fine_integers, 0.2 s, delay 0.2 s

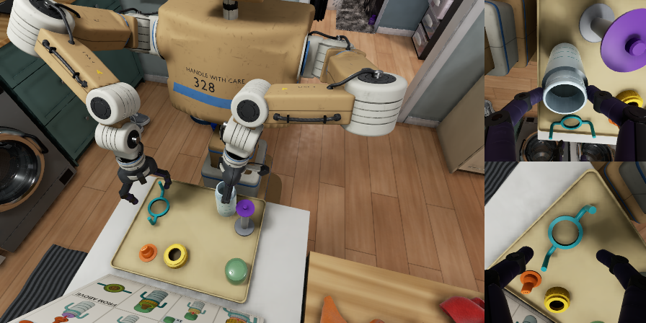R 399 -144 98, 0 0 -100, -71 70 0, 76, tips 0 -47 146, 0 46 147. L 350 64 122, 3 -20 -98, 98 17 0, 45, tips 0 31 146, 0 -31 147. Base. Camera 687 187 722, -59 -13 -80, -23 97 1
39854,-14435,9801,-12145,28966,2,7590,0,-4668,14614,0,4582,14655,35023,6423,12168,19192,22872,-1959,4527,0,3099,14595,0,-3088,14668,0,0,0

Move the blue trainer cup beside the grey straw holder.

39858,-14430,9801,-12146,28967,7,7613,0,-4648,14615,0,4621,14655,35072,6482,12143,19187,22875,-1955,6286,0,4164,14601,0,-4143,14673,14,-8,0
